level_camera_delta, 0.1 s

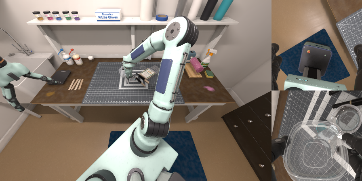R -94 596 704, -18 80 57, 39 59 -71, 105, tips 0 -67 177, 15 63 178, -15 58 178. L -519 389 281, 0 100 0, 45 0 89, 152, tips 0 92 177, 15 -91 178, -15 -91 178. Camera 1507, 0 79 61, 100 0 0

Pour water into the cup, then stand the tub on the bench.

R501500500500500501485t500524499i500479500m500483499
